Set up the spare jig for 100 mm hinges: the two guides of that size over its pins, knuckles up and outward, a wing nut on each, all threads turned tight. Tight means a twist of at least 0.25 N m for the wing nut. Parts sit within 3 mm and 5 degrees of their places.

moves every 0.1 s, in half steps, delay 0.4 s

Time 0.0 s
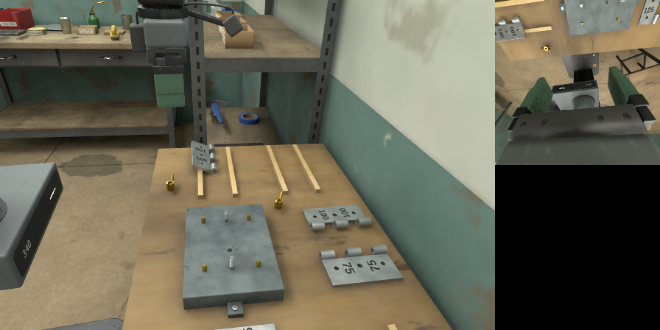C531 R470544378500600499522499403094e387484365

hold
B503500495
B511500482
B522499463
R504502498 B532498446
B538498436
R501500497 B540498435
B540498436
B535498443
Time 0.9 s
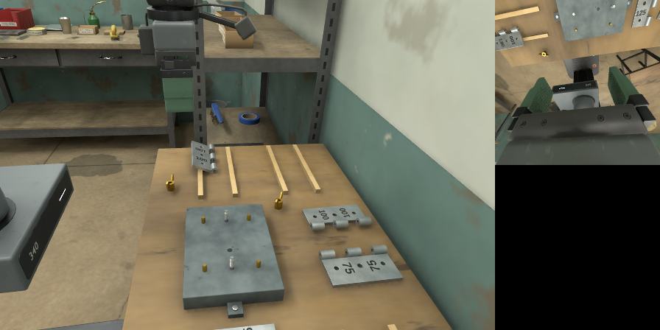C531 R477544371500600499515499401094e392484364

B528499455
B517499473
hold
R499498503
hold
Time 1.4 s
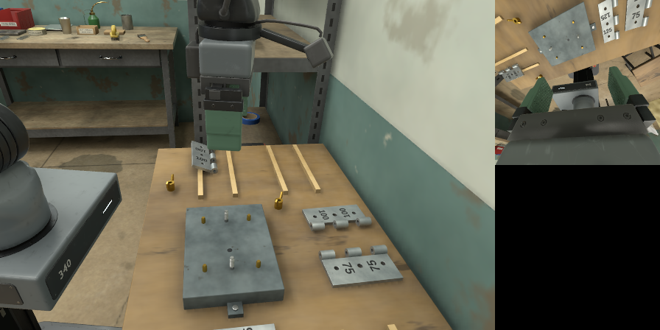C531 R497544345500600499493499400094e412484358

hold
R500502500
hold
hold
hold
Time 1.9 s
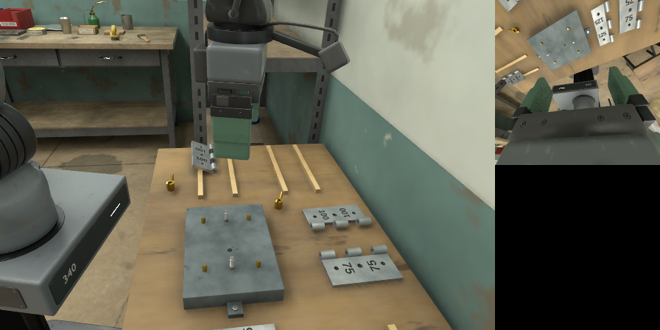C531 R499544342500600499490499401094e416484357

R518516516500498500486
R537536534500494500500
R555554550500490500500
R564562559500488500500
R570566563500488500500
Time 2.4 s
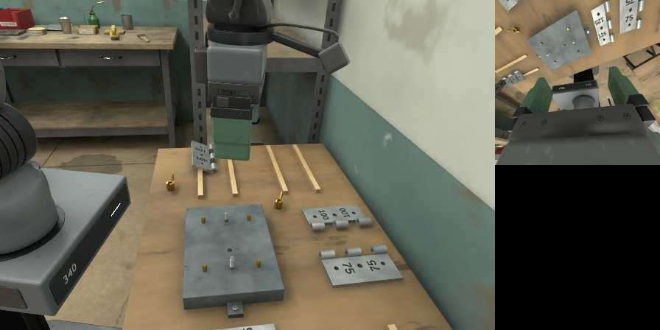C531 R499544342500600499490499401094e416484357

R570568565502490499500
R570568565502490499500
R570568565501488497500
R572570564499488498500
R570570565500488500500
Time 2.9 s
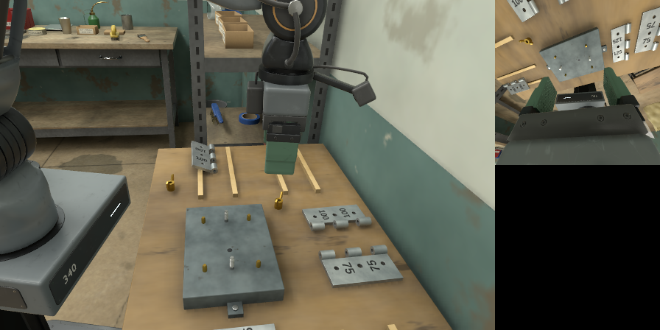C531 R513557354499600499498499400080e431489358

R570570565502488499500
R570572563501488497500
R565574557501490497500
R558576551502490499500
R547576542502492499500
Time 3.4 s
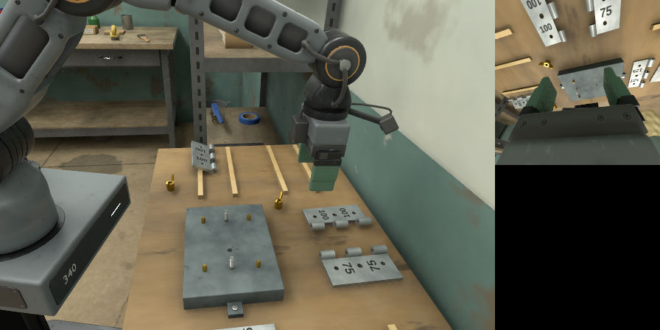C531 R533577373499600499509499400080e451502364

R537572534499494498500
R522562521499496498500
R511550510
R505528502
hold
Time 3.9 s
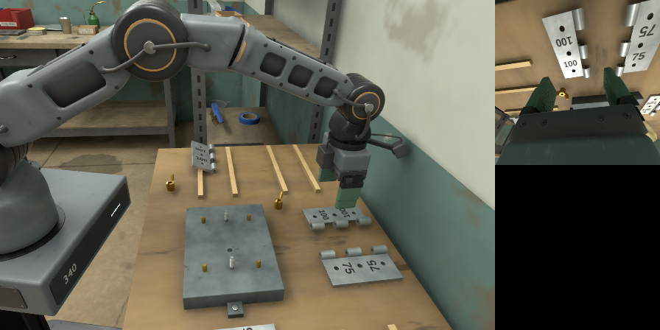C531 R548597387499600500518500402080e467522371

hold
hold
R503516501
R504532500502500499500
R503536501
R502528499
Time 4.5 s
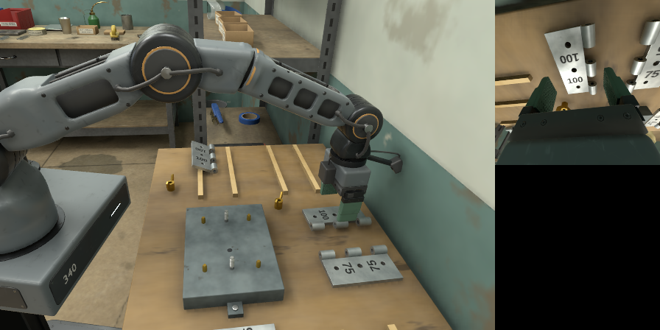C531 R550606389500600500519500402080e471531373

R500522500
R500518500
hold
R500504500
hold
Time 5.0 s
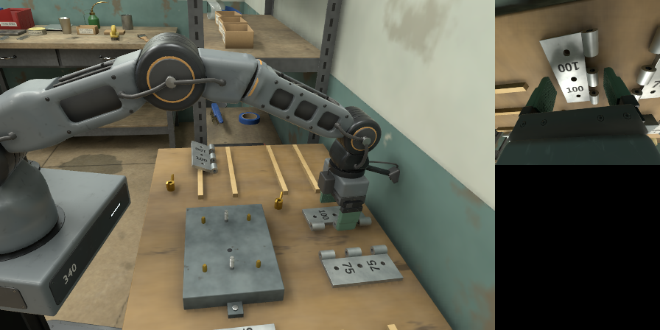C531 R551611389500600500519500402080e473534373

R500500500500500500477
hold
hold
hold
hold
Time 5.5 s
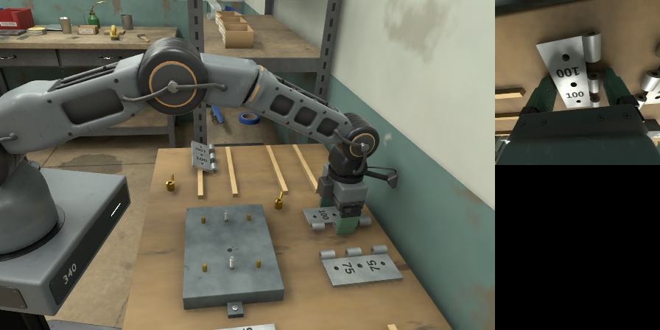C531 R551615389500600500519500402080e473536373

hold
hold
hold
hold
hold
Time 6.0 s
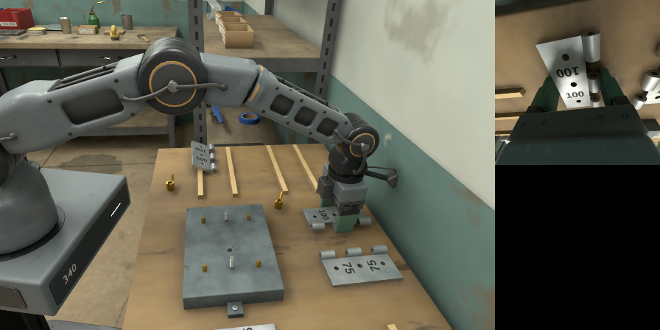C531 R551615389500600500519500402068e473536373

R500470500
R497438497
R485412487
R467410471
R444432453500502500500
R424462437
R413484427500502500500
R410492426500502500500
R410496426500504500500
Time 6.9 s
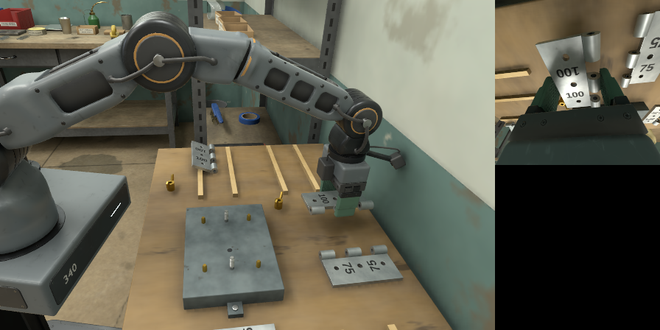C531 R548600386500600500519500402068e468524371

R410496426
R412496425499502503500
R412496425499502503500
R413498427500504500500
R416500430
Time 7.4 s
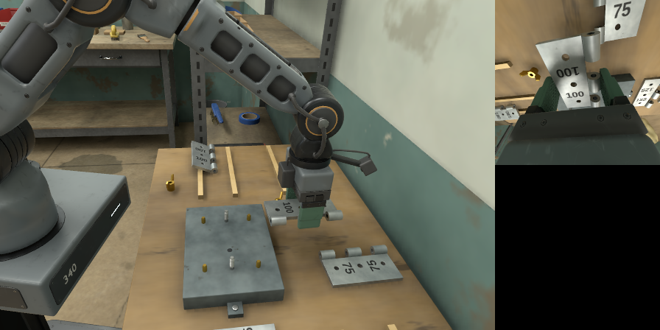C531 R526596368501600501517500401068e453503363

R434504444
R457508462
R478506481
R492500492
hold
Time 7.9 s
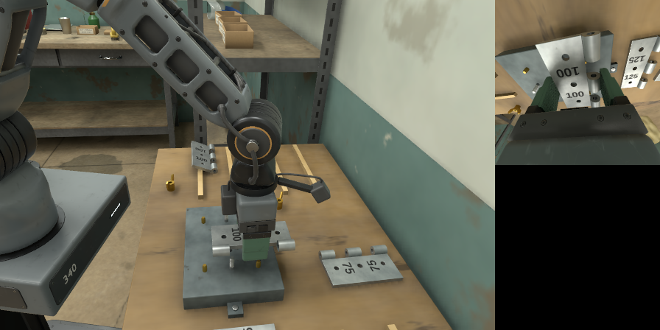C531 R503596349501600501515501401068e437492355

R500496500500502500500
hold
hold
R503504503
R506512504500498500500
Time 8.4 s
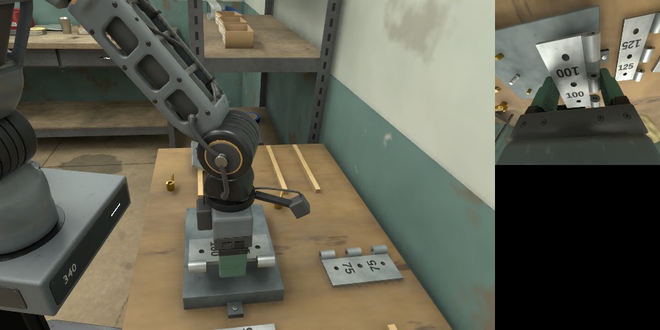C531 R497598344501600501515501401068e434491354

R505518502
R502518499
R499520498
R498522501
R498524501
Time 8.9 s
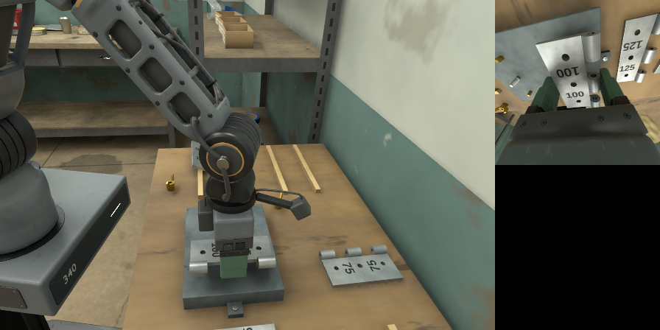C531 R497599344501600501514501401068e436492354

R498520501
R500512500
hold
hold
R500502500498500501512
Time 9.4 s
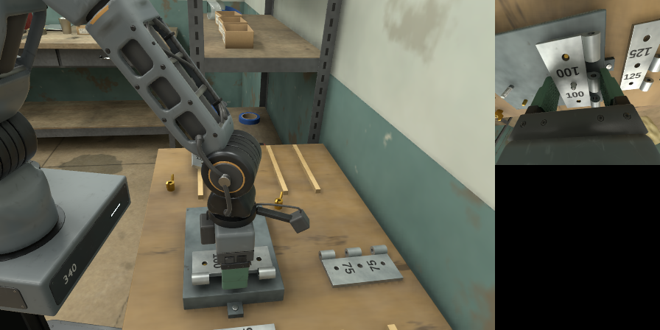C531 R498606345501600501515501401068e440494353

hold
hold
hold
hold
R499500498500500500500
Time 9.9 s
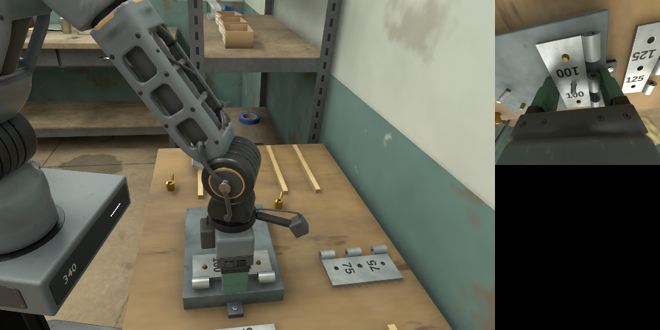C531 R498607345501600500515500401068e441495353

hold
hold
hold
R499470503
R498442510500504500496
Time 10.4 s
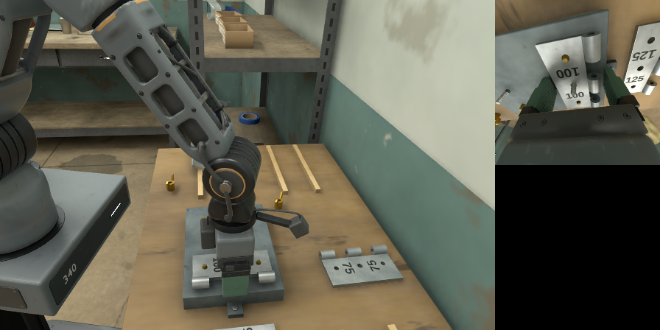C531 R498608344500600500515500401080e441495353

R490442542499518503500
R484462577499534507500
R479482606498546510500
R477494615497550512500
R474500619497552512500
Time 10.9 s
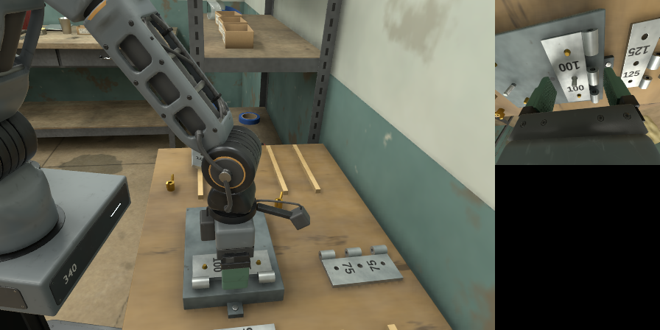C531 R497602345501600500514500401080e437492354

R475502621494554511500
R474502623494554511500
R474502623493554510500
R476500622491552510500
R473502621491552510500
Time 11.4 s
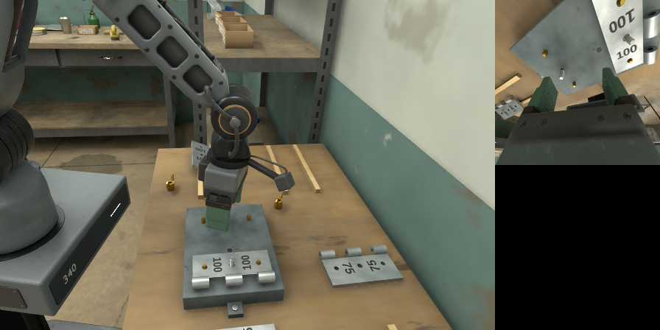C531 R493596368493600498479497402076e433490364

R475502621490552511500
R475502621489554509500
R476502622487552510500
R475502621487552510500
R474508614486550508500
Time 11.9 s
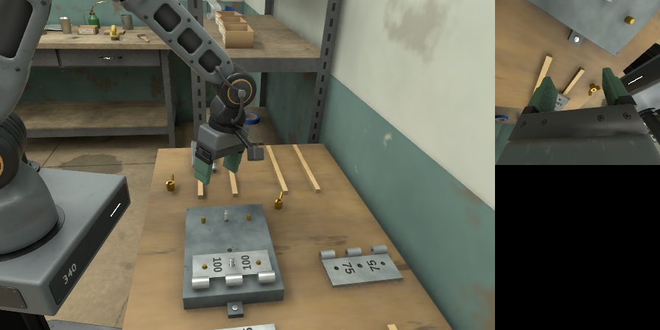C531 R485596403482598496433485427076e436493376

R474516604488544508500
R476528574492530506500
R481534541495518502500
R489524516
hold
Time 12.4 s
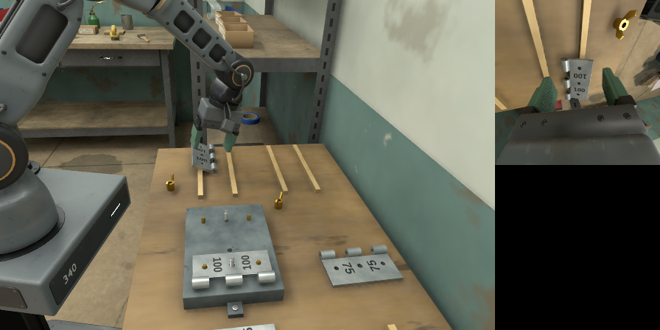C531 R479597434472596495410472468076e439501392

hold
hold
R497516499503500501500
R496532500
R493534499
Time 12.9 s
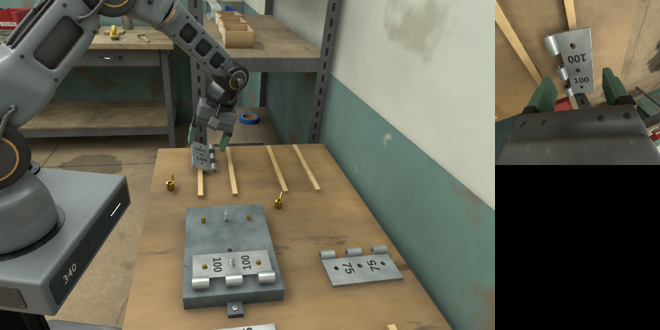C531 R474603445469595495406469484076e441507399

R493528499
R493522499
R494518501
R496510500
hold
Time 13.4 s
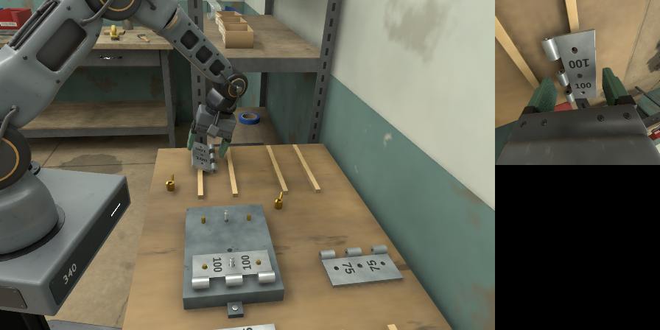C531 R474608445469595496407468483076e442509400

hold
R502500499500500500481
hold
hold
hold
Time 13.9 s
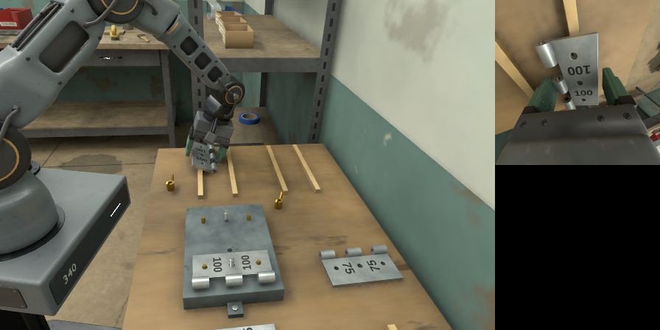C531 R472611445469595496407469483076e442510401

hold
hold
hold
R500498500
hold
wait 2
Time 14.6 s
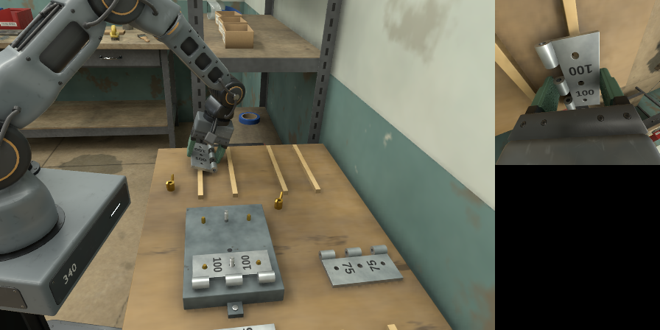C531 R472612445469595496407468483068e442510401

hold
hold
R498496501
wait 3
R502466499
R502434495502498499500
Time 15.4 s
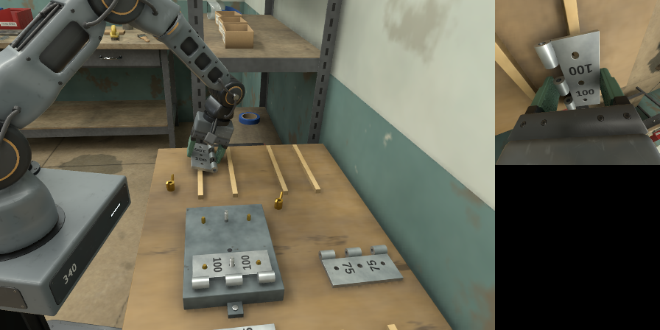C531 R472612445469595496407469483068e442510401

R508418474507486497500
R515424450511470495500
R524450421514450492500
R530478399517436490500
R533496387517430488500
R535498386517430488500
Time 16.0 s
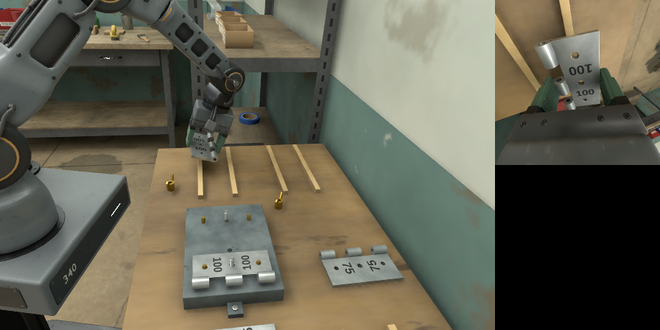C531 R473601443470595497407470478068e439504397

R533498387514430487500
R533498387511428486500
R534498389511428486500
R534496389510428487500
R534498393505430487500
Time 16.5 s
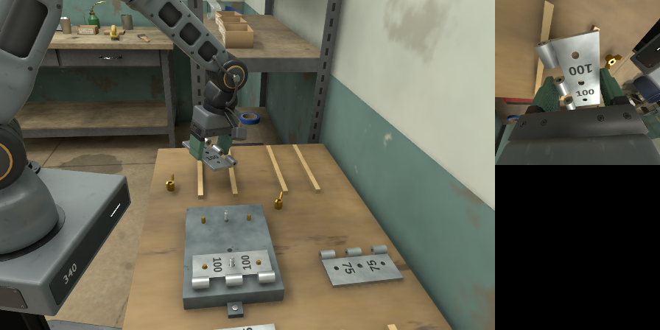C531 R480595418481598498431485429068e434494382

R531500401503436488500
R521506425502452490500
R514510452501470493500
R507508477500484496500
hold
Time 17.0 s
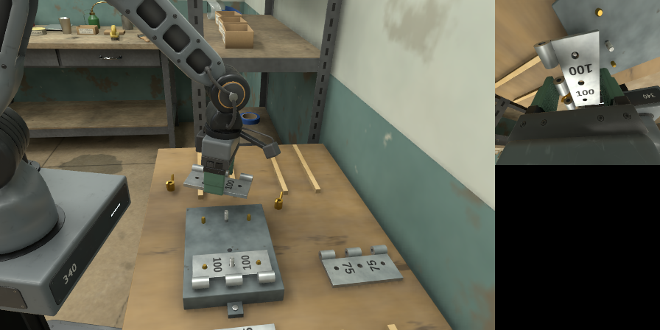C531 R489595388494600499488498401068e431490369

hold
R500496500
hold
hold
hold
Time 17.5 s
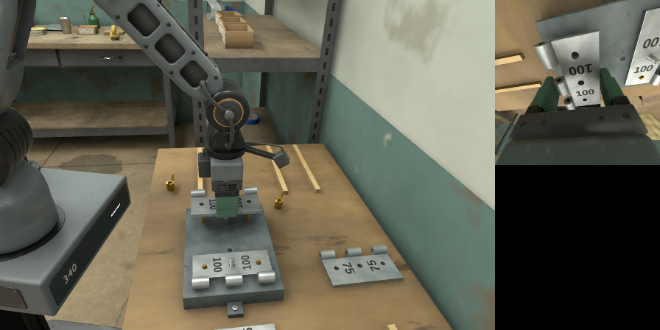C531 R492597377499600499514499401068e432490365

R500498500
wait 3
R503504501498500501500
R503512501
R501518502
R499518498
R499518498
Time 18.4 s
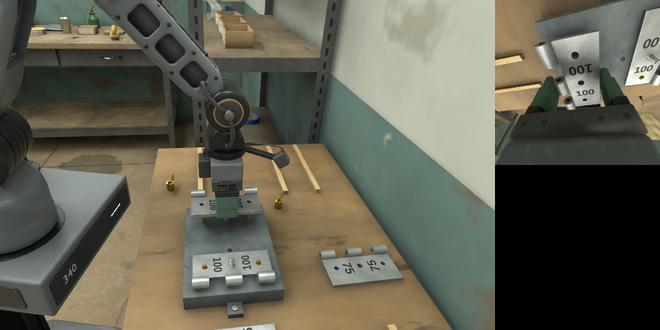C531 R492598377499600499514499401068e432490365

R500520500
R500522500
R500520500
R499512498
hold
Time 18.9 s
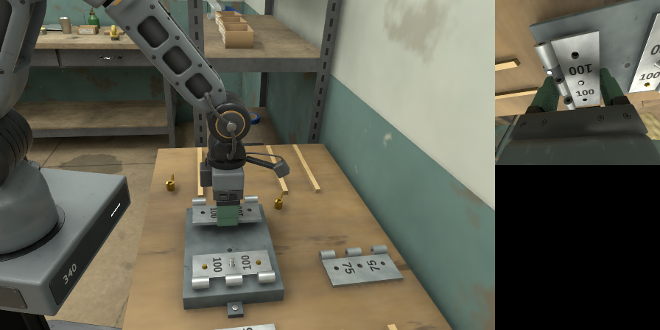C531 R493603377499600499514499401068e436492366

hold
R500502500500500500512
hold
hold
hold
hold
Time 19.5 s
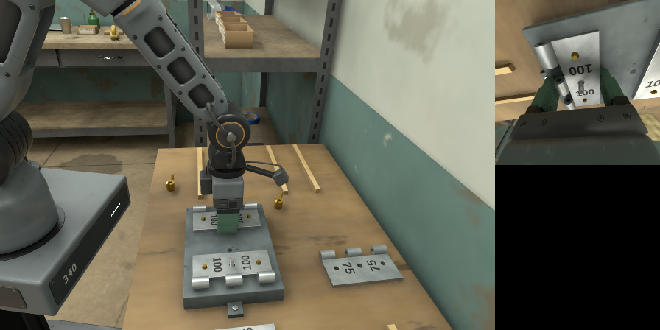C531 R493607377499600499514499401068e439493367

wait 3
R498468501
R493440505500494500460
R470440526500470500460
R444462551500442500460
R423482573501420502500
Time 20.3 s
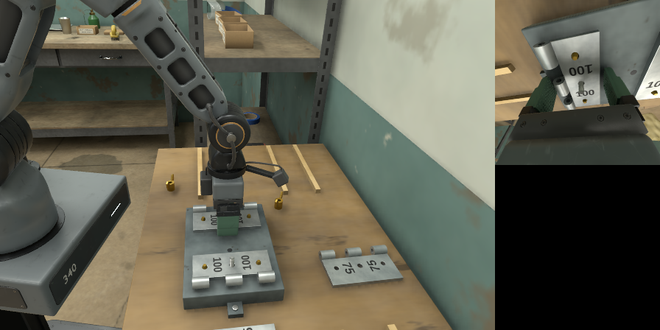C531 R493607377499600499514499401080e439493367

R413494580503410501460
R408500584503406501460
R408502584503406501468
R416508577503412501500
R428516565503424501500
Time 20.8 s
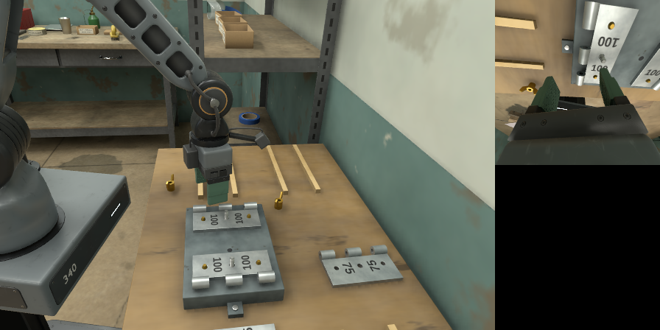C531 R482596387500600498549499413063e425487368

R452526545501450502500
R474534525501472502500
R490526511
hold
R500500500
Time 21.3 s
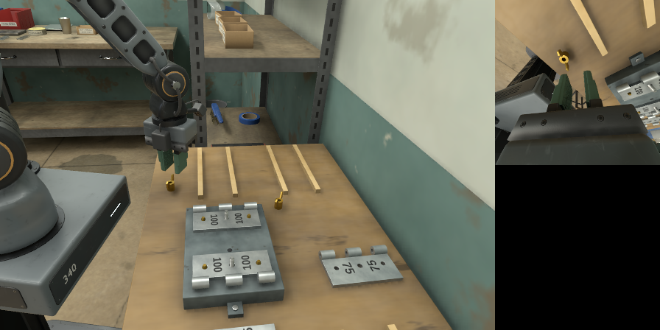C531 R462597406500600499595499469023e415485372

hold
R500502500
R503518501499498498500
R503534503
R503536503
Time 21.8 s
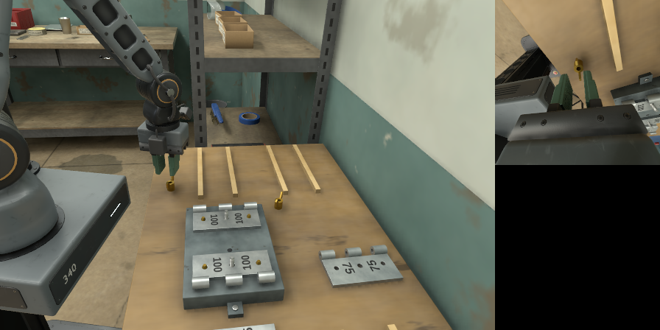C531 R457602411500600500599500487022e418486375

R500528500
R499514498502500499500
hold
R500500500
R500500500500500500478
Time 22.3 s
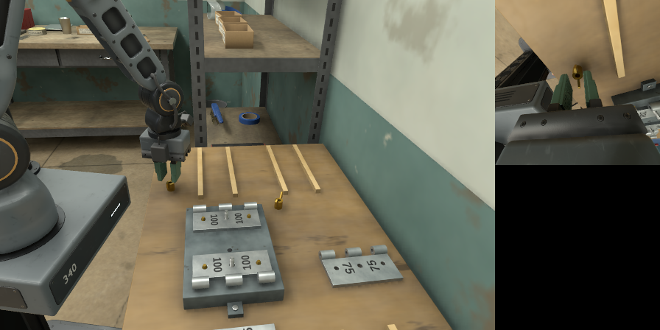C531 R457607411500600499599500487022e422488379

hold
hold
hold
hold
hold
hold
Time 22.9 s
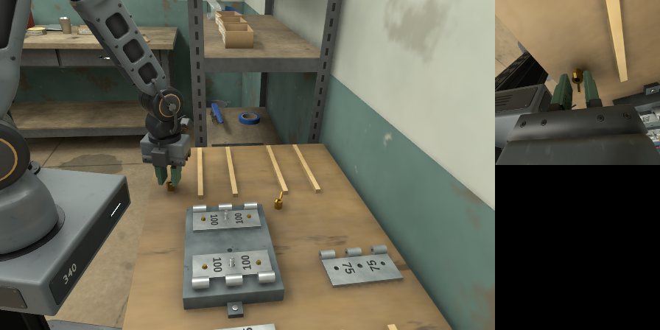C531 R458610411501600500599499488022e423489380

hold
hold
hold
R500472500
R502444499
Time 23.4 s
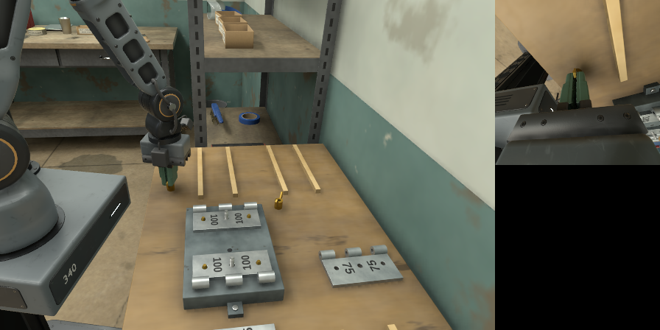C531 R458610411501600500599499488003e423489380

R509426491500504500500
R522424480500510500500
R543438459500520500500
R559462441500528500500
R570484432499532503500
R575494427498534501500
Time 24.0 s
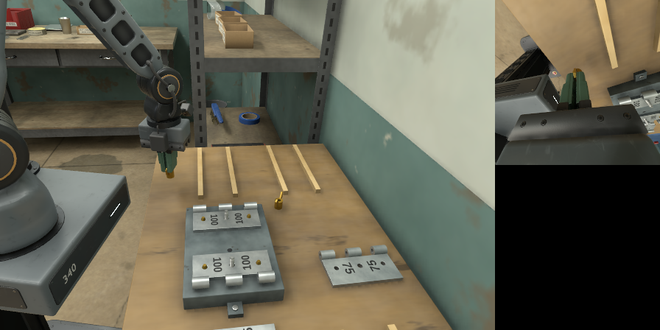C531 R459598410501600500599499485003e416486374

R576500425497534499500
R574502426499534498500
R573504428500532500500
R568506432500530500500
R553510446497524499500
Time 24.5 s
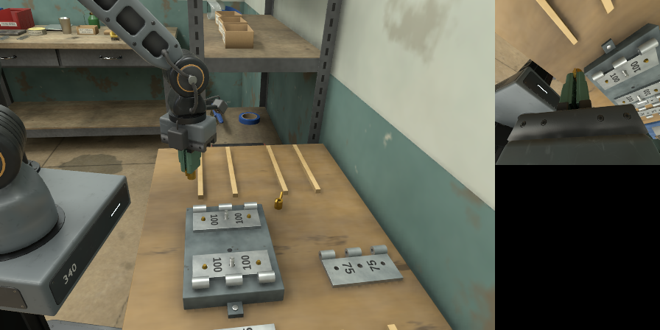C531 R475590393500600500592500460003e416485367

R535514465497516499500
R517512484
R507506495500502500500
hold
hold
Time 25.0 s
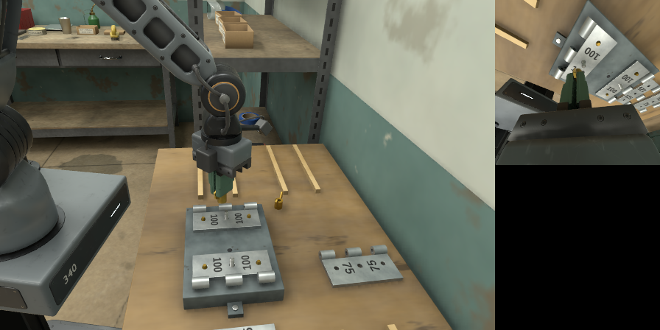C531 R491591377500600500578500438003e426488365

R500508500
R501516502
R501520502
R500520500
R499522498
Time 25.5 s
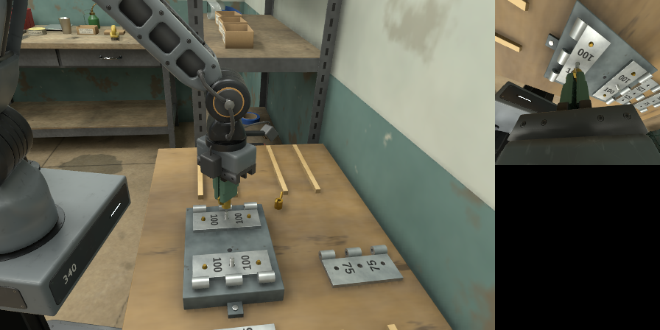C531 R493593375500600500577500436003e429488364

R500522500
R500514500
hold
hold
R500504500502546499500
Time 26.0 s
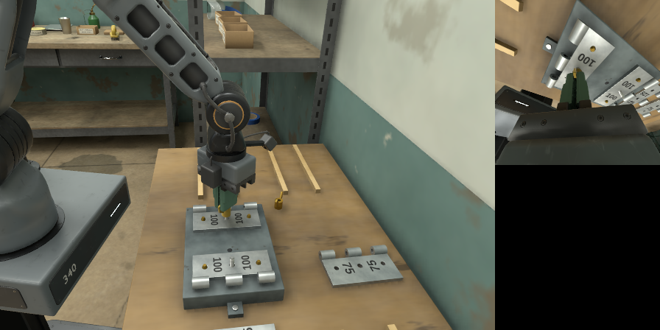C531 R493598375500600500577500436003e432490365

R500504500502592499500
R500504500500614500500
R500504500500616500500
R500504500502616499500
R502504499500616500500
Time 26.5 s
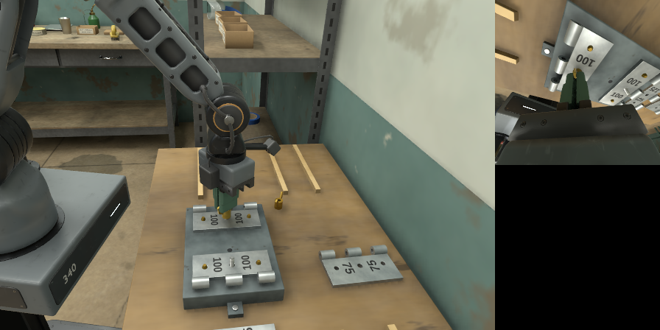C531 R493599376500600500562500421003e433490365

R502504499500614500500
R501504497500606500537
R501504497500570500500
R501504497500528500500
hold
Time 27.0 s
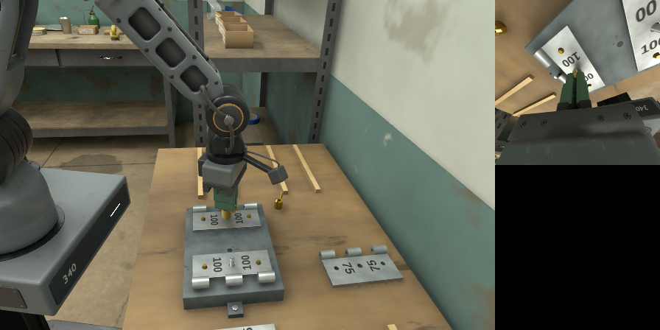C531 R493599376500600500464500407003e433490365

hold
hold
hold
R500500500
R503500497
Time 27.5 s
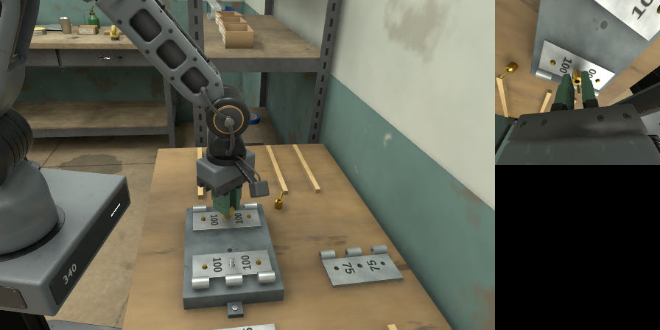C531 R493599375500600500430500429020e433490365

R514504478500492500500
R525508458500482500500
R519506450500478500500
R504502455500478500500
R487500466500478500500
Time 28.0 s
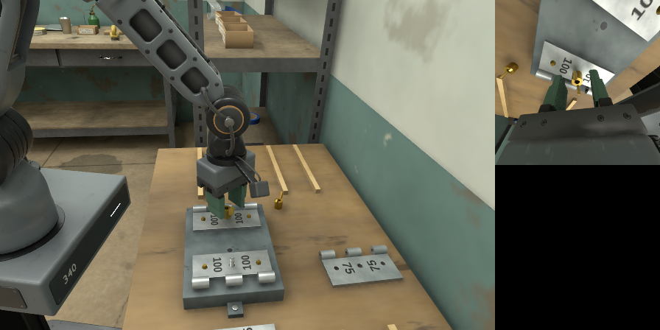C531 R493599375500600500430500428040e433490365

R474500476498476501500
R460500494498476501500
R452500510500478500500
R449500523500478500500
R451500528500478500500
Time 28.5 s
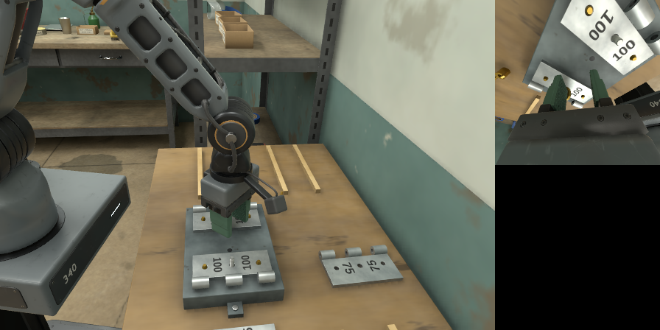C531 R495600364500600500446500416040e435491361

R470498531500478500500
R491500535500478500500
R513500534500478500500
R526502530500478500500
R545500517500476500500
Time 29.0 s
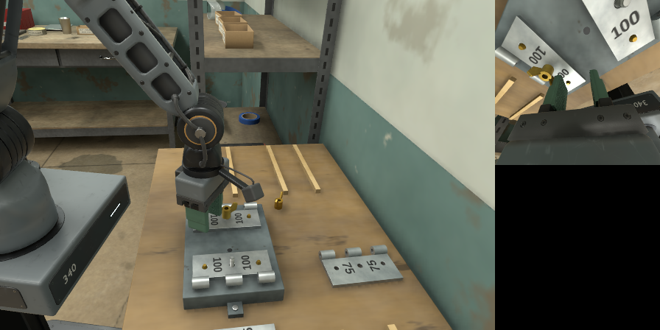C531 R483601368500600500464500407040e428488362

R559500505500476500500
R567500494502478499500
R567500488502478499500
R549500478500478500500
R528500470500478500500
